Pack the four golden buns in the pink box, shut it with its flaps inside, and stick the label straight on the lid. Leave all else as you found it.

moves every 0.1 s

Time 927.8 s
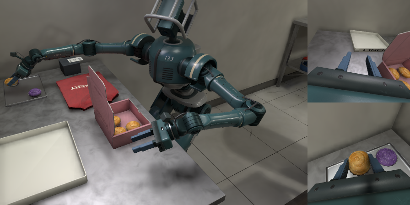C534 R298669550425561475468500595057e404641602 L482650405406531486484498599045e600648447

hold
hold
hold
hold
R509491497500499499500e500493509
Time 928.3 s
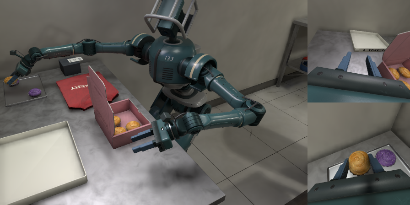C534 R298668550425561475468500595057e404640602 L482651405406531486484498599045e600648447

R519483493e502489517
R532481490501498499500
R541486487502496498500
R546490486503495497500
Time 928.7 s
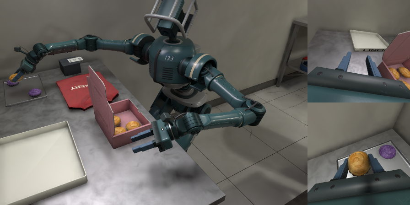C534 R311662546427563473464499593057e406636612 L482651405406531486484498599045e600647447

R549494485503495497500
R549497485503494497500
R549498485503494496500
R550497486503494496500
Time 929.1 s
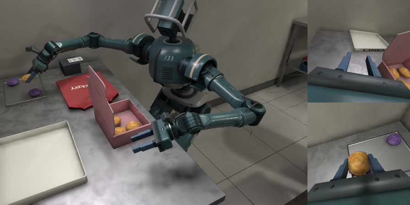C534 R332660540433568470457497590057e408635620 L482650405406531486484498599045e600647447

R550497486502494497500
R549497486502493497500
R550497486503493496500
R550497485503493496500e500495499
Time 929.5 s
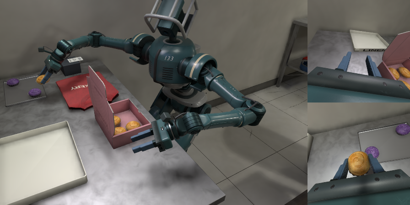C534 R354659534439571467449496586057e409635623 L482650405406531486484498599045e600647447

R550497485503493496500e499494496
R549497486503493496500e499493496
R550497485503493496500
R550496485502494497500
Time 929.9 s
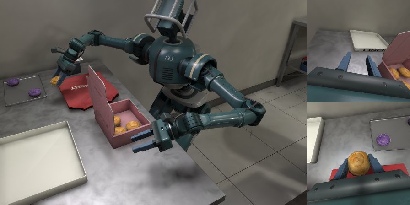C534 R376658528446576464440495580057e409632621 L482651405406531486484498599045e600648447

R549496485502494497500
R548496484502494496500
R548495484502494496500
R547495485502494497500
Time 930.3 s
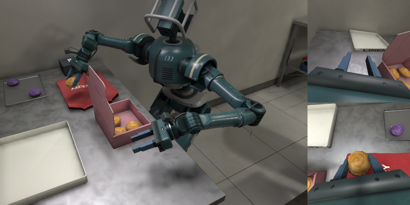C534 R397656521453579462433496574057e407630614 L482650405406531486484498599045e600647447

R543496486502494497500
R534497488501495497500
R524498492500497498500e499493488
R513499496
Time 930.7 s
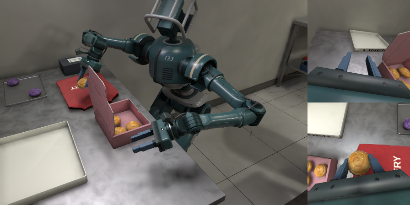C534 R413654516458582460428497569057e406627605 L482651405406531486484498599045e600648447

hold
hold
hold
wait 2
B499501499
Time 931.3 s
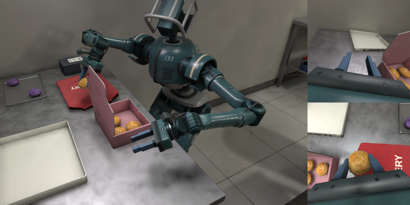C534 R414654516458582460428497569057e406626605 L482651405406531486484498599045e600648447

B499502498
B499504497
B498505496
B498506495
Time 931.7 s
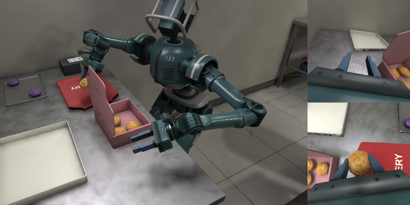C534 R415654516458582460429497570057e407626605 L482651405406531487485498599045e600648446

B498507495
B498508494
B497509493
B497509492
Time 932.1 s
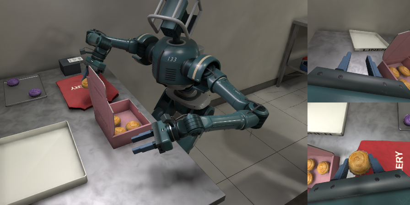C534 R417654517457582461430497571057e411626606 L483651404406531489487498599045e601648443

B497509492
B497510492
B497510493
B497509493
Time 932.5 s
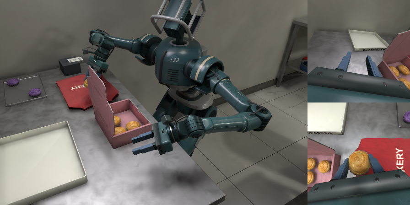C534 R420654517456582462432497573057e416626607 L483651403405531491490498599045e602648439

B497508493
B497508493
B497507494
B498506495
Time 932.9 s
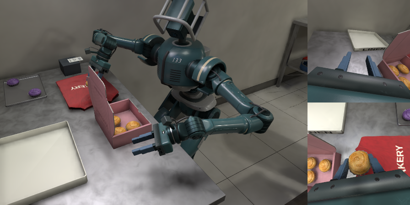C534 R422654518456582463433497574057e421626608 L483651402405531493492498600045e603648436

B499505497
B499504498
hold
B500500499
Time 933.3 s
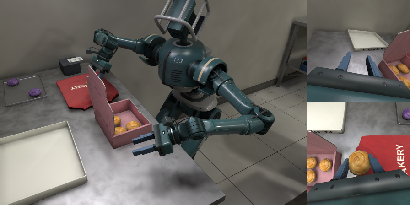C534 R423654518455582463433497575057e422626607 L483650402405531493492498600045e603648435

B500501499
B499503498
B498504497
B498505496
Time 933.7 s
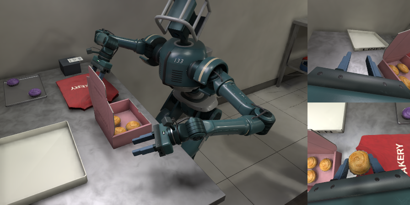C534 R424654518455582463434497575057e424626608 L483651402405531494493498600045e604648434

B498506495
B498508494
B498509493
B497509492
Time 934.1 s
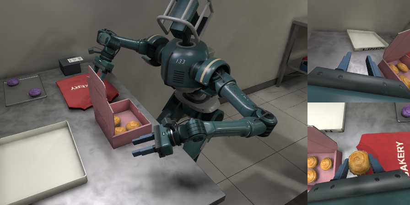C534 R426654518454582464435497576057e427626608 L483651401405531496495498600045e604648431

B497509492
B497509492
B497510493
B497510493
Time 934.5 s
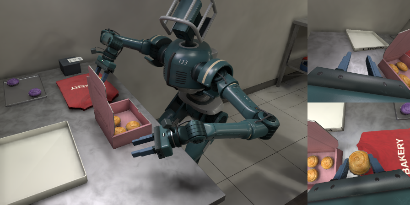C534 R429654519454582465437497578057e432626608 L483651400405531498497498600045e605648427

B497509493
B497508493
B497507494
B498507495
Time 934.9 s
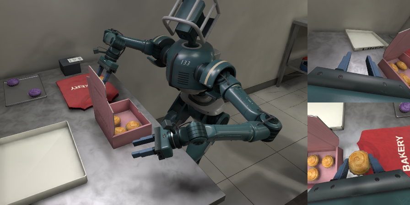C534 R432654519453582466439497579057e437626609 L483650399405531500499498600045e605648424

B498506495
B499504496
hold
B500501499
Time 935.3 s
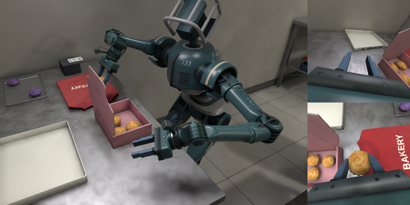C534 R433654520453582467440497580057e439626609 L483650399405531501500498600045e606648422

hold
B499502499
B499503498
B498505496
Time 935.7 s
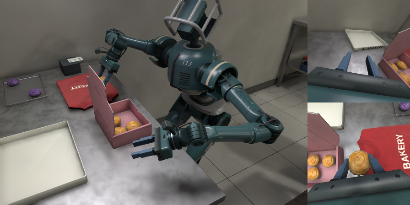C534 R433654520453582467440497580057e440626609 L483650399405531501501498600045e606648422

B498506495
B498507494
B498508494
B497509493
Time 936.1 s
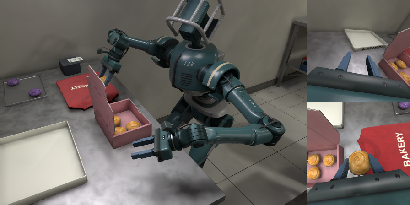C534 R435654520452582468441497581057e443626609 L483651398405531503502498600045e606648419

B497510493
B497510492
B497509492
B497509492
